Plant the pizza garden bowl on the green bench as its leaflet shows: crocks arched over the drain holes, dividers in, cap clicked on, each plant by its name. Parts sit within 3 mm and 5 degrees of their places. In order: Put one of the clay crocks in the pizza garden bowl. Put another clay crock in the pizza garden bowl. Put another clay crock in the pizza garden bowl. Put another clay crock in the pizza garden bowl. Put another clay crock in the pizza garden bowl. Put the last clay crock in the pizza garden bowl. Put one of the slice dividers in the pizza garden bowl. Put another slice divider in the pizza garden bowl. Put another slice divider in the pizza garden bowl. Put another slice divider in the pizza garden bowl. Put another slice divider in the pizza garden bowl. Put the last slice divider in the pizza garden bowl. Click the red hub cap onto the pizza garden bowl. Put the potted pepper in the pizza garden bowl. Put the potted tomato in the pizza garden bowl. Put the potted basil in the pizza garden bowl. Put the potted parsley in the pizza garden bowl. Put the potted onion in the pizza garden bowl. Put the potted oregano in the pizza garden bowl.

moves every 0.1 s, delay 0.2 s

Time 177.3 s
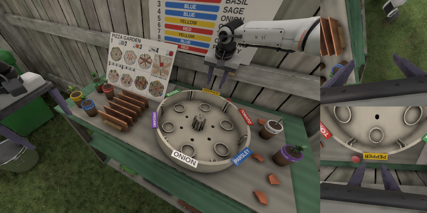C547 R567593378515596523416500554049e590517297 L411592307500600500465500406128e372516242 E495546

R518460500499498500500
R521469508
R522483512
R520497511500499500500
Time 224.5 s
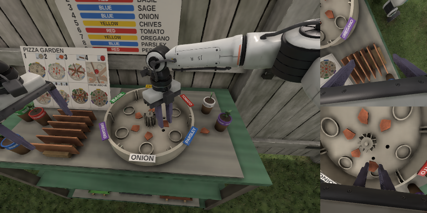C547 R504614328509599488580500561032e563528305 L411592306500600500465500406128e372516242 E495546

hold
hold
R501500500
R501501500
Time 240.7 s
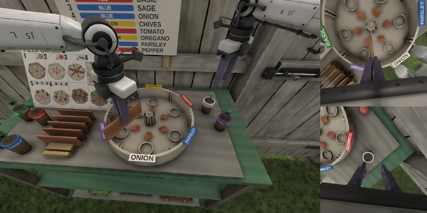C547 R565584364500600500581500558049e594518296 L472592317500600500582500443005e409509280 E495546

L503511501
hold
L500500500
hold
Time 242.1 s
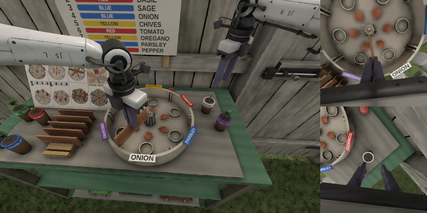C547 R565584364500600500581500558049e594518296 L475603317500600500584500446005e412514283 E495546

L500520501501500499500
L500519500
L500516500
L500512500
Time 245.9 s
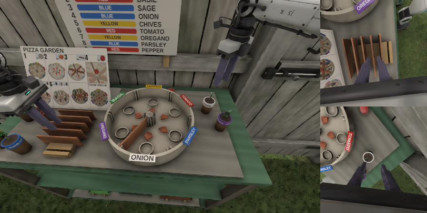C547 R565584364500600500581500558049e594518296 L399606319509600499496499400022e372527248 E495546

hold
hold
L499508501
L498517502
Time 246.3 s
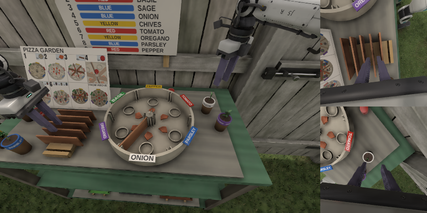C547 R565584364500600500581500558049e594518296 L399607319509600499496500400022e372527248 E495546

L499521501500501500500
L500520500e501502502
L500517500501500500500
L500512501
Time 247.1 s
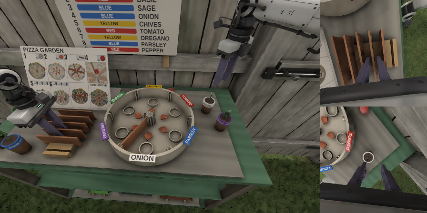C547 R565584364500600500581500558049e594518296 L399618319509600500496500400022e373530250 E495546

L500500500500500500478
hold
hold
hold
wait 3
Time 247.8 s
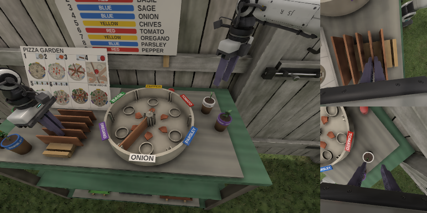C547 R565584364500600500581500558049e594518296 L399618319509600500496500400005e373530250 E495546

hold
L500487500
L500473500
L502463500
L504460500
L513464502
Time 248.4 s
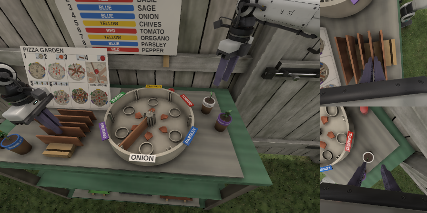C547 R565584364500600500581500558049e594518296 L399610319509600500496501400005e372527248 E495546

L524471504
L537479506e511486515
L546486506e515486520
L550492507e518489524
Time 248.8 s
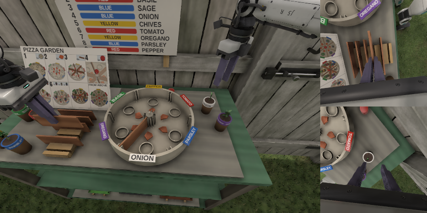C547 R565584364500600500581500558049e594518296 L406596321509600500496500400005e375522251 E495546

L551497507e519492524
L551499507
L551500507
L552499507
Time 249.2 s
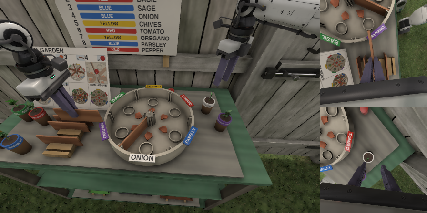C547 R565584364500600500581500558049e594518296 L428593324508600500496500400005e384518262 E495546

L551499508
L551499508e532495525
L551500507e534494523
L551500507
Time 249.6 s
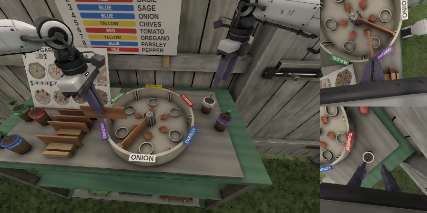C547 R565584364500600500581500558049e594518296 L451592328508600500496500400005e397516274 E495546

L551500507
L551499507
L551499508
L551499508
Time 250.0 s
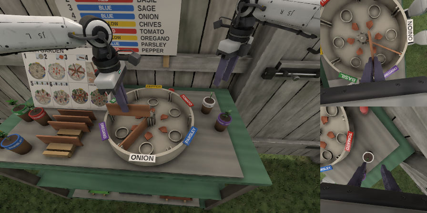C547 R565584364500600500581500558049e594518296 L473592331508600499496500400005e413515284 E495546

L551499507
L548500507
L544500506e543502505
L536501505
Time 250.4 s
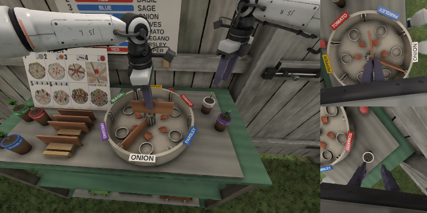C547 R565584364500600500581500558049e594518296 L498592335508600499496499400005e433517290 E495546

L527503504
L515510503
L506515502
L501511501
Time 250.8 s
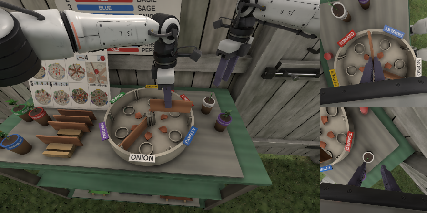C547 R565584364500600500581500558049e594518296 L510593337508600500496500400005e446520291 E495546

hold
hold
hold
L500502500
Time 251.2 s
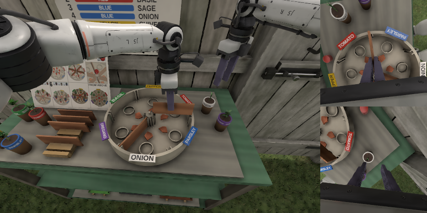C547 R565584364500600500581500558049e594518296 L510597337509600500496500400005e446521291 E495546

L501505500
L501506499500501500500
L500506500
L499508500
L500510500
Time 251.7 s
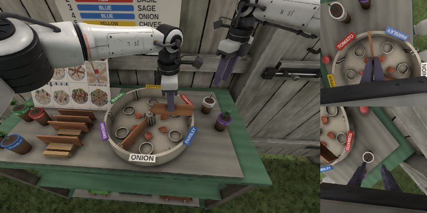C547 R565584364500600500581500558049e594518296 L511599337509600500495500400005e446522291 E495546

L500513500
L500516500
L500519500
L500520500
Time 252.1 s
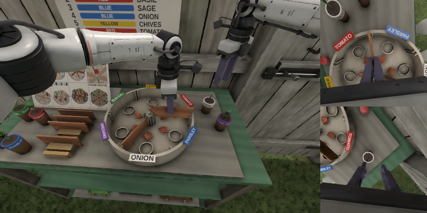C547 R565584364500600500581500558049e594518296 L511605337509600500495500400005e446525292 E495546

L499519500
L499516500
L500512500
L500508500
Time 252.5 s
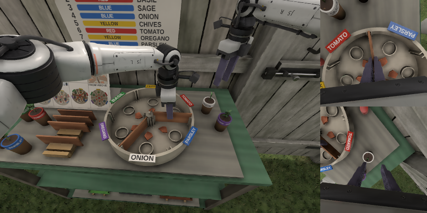C547 R565584364500600500581500558049e594518296 L510612337509600500495500400005e446530292 E495546

L500504500
hold
hold
L500500500500500500517
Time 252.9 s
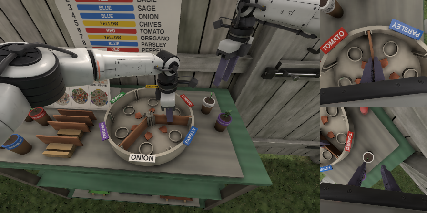C547 R565584364500600500581500558049e594518296 L510616337509600500495500400005e447531292 E495546

hold
hold
hold
hold
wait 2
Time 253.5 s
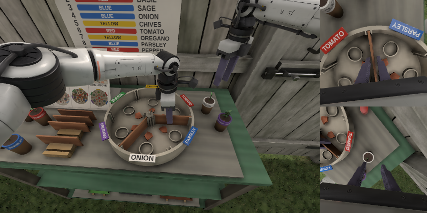C547 R565584364500600500581500558049e594518296 L510616337509600500495500400022e447531292 E495546

hold
L500486500
L500472500
L497465500
L492467498
L479474498
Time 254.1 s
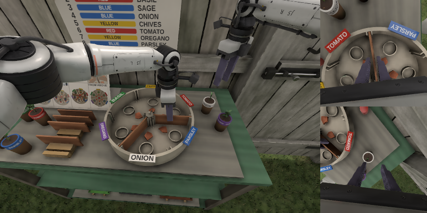C547 R565584364500600500581500558049e594518296 L510608337509600500495501400022e445526292 E495546

L465483498500500501500
L454492497e461487495
L448499496499500502500
L446503496
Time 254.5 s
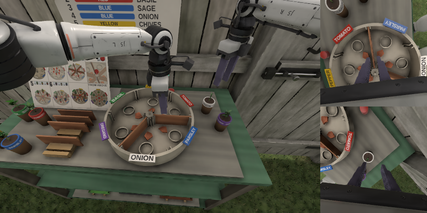C547 R565584364500600500581500558049e594518296 L496598336508600501495501400022e432519290 E495546

L445505496499499502500
L445506496
L446506496
L446506496500500502500e465499483
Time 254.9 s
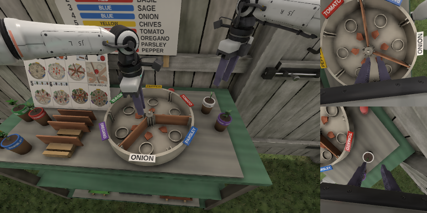C547 R565584364500600500581500558049e594518296 L472599333506600500496501400022e413518284 E495546

L446505496
L447505496499500502500
L447505496499500502500
L446506496
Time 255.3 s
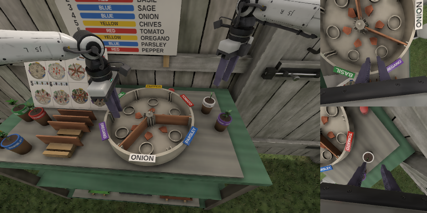C547 R565584364500600500581500558049e594518296 L451601332505600501496501400022e397519276 E495546

L446506496500500502500
L446506496e478502479
L447505496500499502500
L450504497
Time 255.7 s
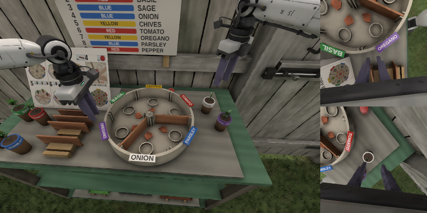C547 R565584364500600500581500558049e594518296 L428604329502600500496500400022e386521266 E495546

L455505497
L464504497500500502500
L474503498
L486501499
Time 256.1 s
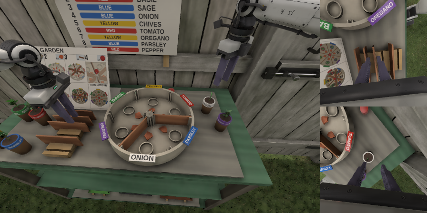C547 R565584364500600500581500558049e594518296 L407606328501600500497500400022e379523258 E495546

hold
hold
hold
L499508501
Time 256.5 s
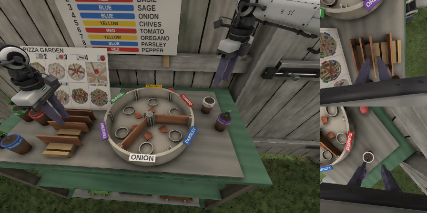C547 R565584364500600500581500558049e594518296 L402606327500600500496500400022e378524257 E495546

L499517502500501500500
L499522502
L500521501
L500517500
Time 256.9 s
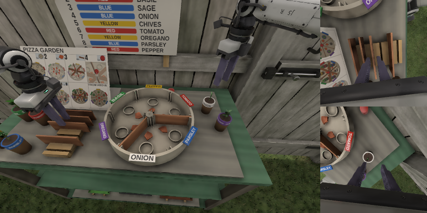C547 R565584364500600500581500558049e594518296 L401612328500600500495500400022e379526258 E495546

L500512500
L500506500
hold
hold
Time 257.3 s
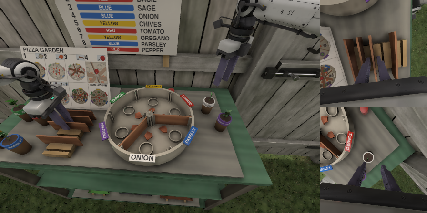C547 R565584364500600500581500558049e594518296 L402618328500600500496500400022e379528259 E495546

L500500500500500500478
hold
hold
hold
hold
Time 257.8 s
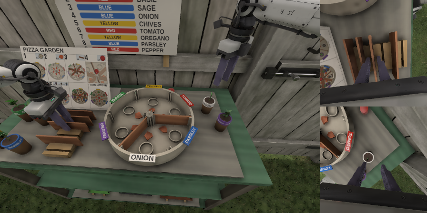C547 R565584364500600500581500558049e594518296 L402618328500600500496500400006e379528259 E495546

hold
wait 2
L500486500e500491498
L501472500
L503465500
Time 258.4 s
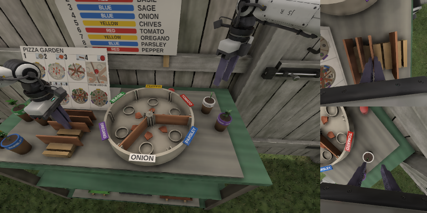C547 R565584364500600500581500558049e594518295 L402616328500600500495500400005e379527259 E495546

L508465501
L520468503
L533473506
L542480507
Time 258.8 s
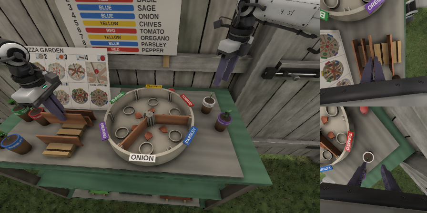C547 R565584364500600500581500558049e594518296 L408599329500600500496500400005e380521259 E495546

L547485508e522487521
L550489509
L551490509
L551492508
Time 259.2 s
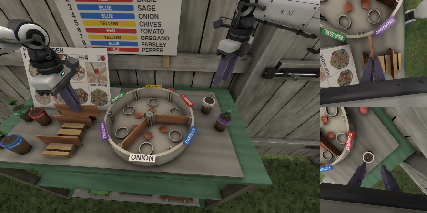C547 R565584364500600500581500558049e594518296 L426594332499600500496500400005e389516268 E495546

L550492509
L550494508
L549497508e534495519
L543503507
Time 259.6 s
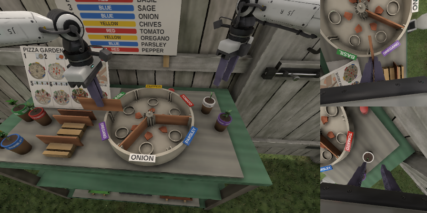C547 R565584364500600500581500558049e594518296 L448590336499600500496500400005e402514278 E495546

L535509506
L522516504
L510518503
L503512501
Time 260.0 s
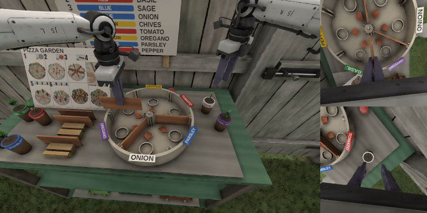C547 R565585364500600500581500558049e594518296 L463594339499600500496500400005e414516284 E495546

hold
L500500499
hold
hold
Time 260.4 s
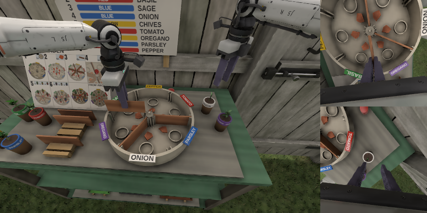C547 R565584364500600500581500558049e594518296 L464597339500600500496500400005e414517285 E495546

L499502500
L499505500
L499506500
L499506500
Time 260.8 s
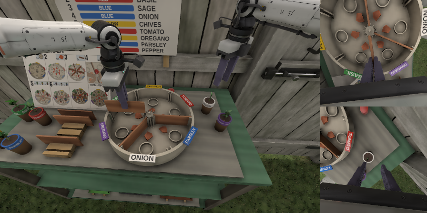C547 R565584364500600500581500558049e594518296 L464598339500600500496500400005e414518285 E495546

L500508500
L500510500
L500513500
L500516500
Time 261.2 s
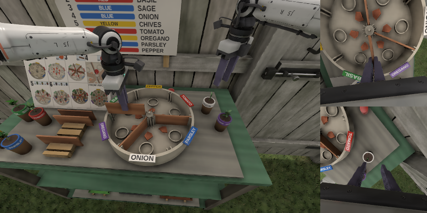C547 R565584364500600500581500558049e594518296 L464602339500600500496500400005e414519285 E495546

L501520500
L501520501
L501519500
L500516500
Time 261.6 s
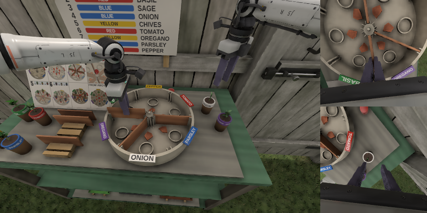C547 R565584364500600500581500558049e594518296 L464611339500600500496500400005e414524286 E495546

L500512500
L500507500
L500503500
hold
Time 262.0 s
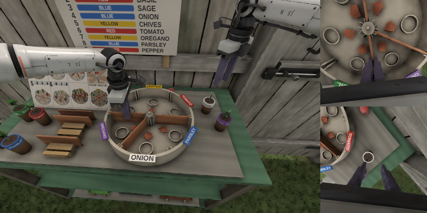C547 R565584364500600500581500558049e594518296 L464615339500600500495500400005e415526287 E495546

hold
L500500500500500500517
hold
hold
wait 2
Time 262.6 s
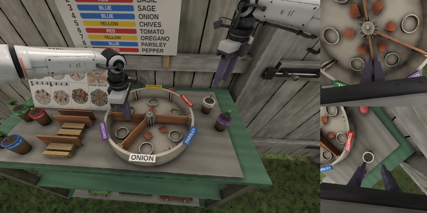C547 R565584364500600500581500558049e594518296 L464616339500600500495500400021e415526287 E495546

hold
L500487500
L499474500
L495471500e495484495
L488476499500500499500e490485493
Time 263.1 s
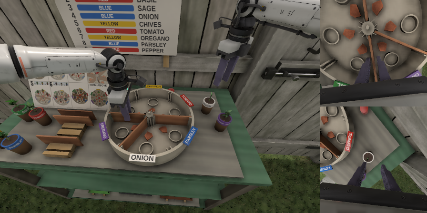C547 R565584364500600500581500558049e594518295 L464612339500600500496500400022e414524286 E495546

L474483499499500498500
L461491499499500497500
L453499498500500496500
L450502498500500496500
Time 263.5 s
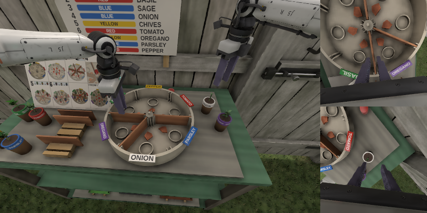C547 R565585364500600500581500558049e594518296 L455603339502600500495500400022e405520281 E495546

L449505497499500496500
L448505497499500496500
L448505498499499496500
L450505498500499496500e479506481
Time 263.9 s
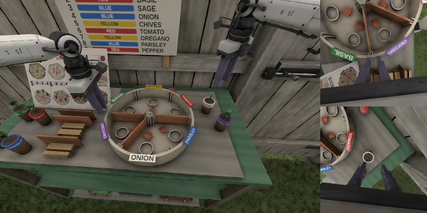C547 R565585364500600500581500558049e594518296 L434604337508600500495500400022e390524272 E495546

L453505498500500496500
L457504498500500497500
L466504498500500498500
L475503499500500498500
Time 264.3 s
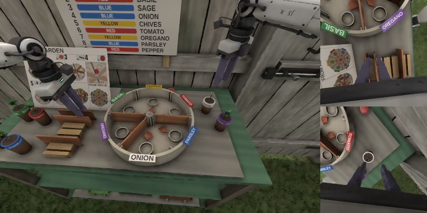C547 R565584364500600500581500558049e594518296 L410606336516599500496500400022e383527264 E495546

L487501500
hold
L500500500
hold
